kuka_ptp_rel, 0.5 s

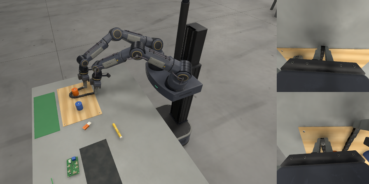R joints 1 65 6 49 -29 61 9, 684 -187 20, 14 1 -99, -8 100 0, 14. L joints -33 73 -12 53 -15 51 31, 627 -83 21, 24 -2 -97, 8 100 0, 14. Torso joints 527. Base. Camera 727 967 930, -29 -68 -68, -91 41 -1

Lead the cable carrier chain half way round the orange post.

R: PTP_REL {A1 -1.08, A2 -0.31, A3 -0.70, A4 1.62, A5 0.09, A6 -0.89, A7 3.24}
R: GRIP(0.4)
L: PTP_REL {A1 -2.60, A2 -1.00, A3 -1.20, A4 3.96, A5 0.15, A6 -1.82, A7 4.51}
L: GRIP(0.4)
